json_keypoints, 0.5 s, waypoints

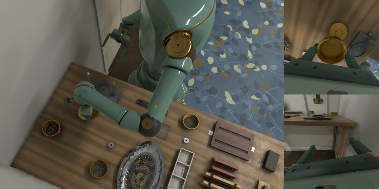R 291 -110 768, 63 76 -13, 76 -59 26, 110. L 465 292 917, 1 0 -100, -35 -94 0, 82. Base. Camera 388 727 2083, -14 -37 -92, -97 23 6
{"right": {"points": [214.7, -201.9, 783.3, 241.0, -72.0, 750.8, 340.3, -148.4, 785.3]}, "left": {"points": [463.8, 292.0, 1036.6, 447.4, 243.6, 916.6, 483.1, 339.5, 916.7]}, "base": [0.0, 0.0, 0.000]}

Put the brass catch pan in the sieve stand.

{"right": {"points": [215.2, -202.3, 784.0, 241.4, -72.4, 751.5, 340.7, -148.9, 786.0]}, "left": {"points": [397.7, 183.9, 1036.7, 398.3, 137.8, 916.6, 398.9, 230.3, 916.7]}, "base": [-0.1, 0.1, -0.001]}
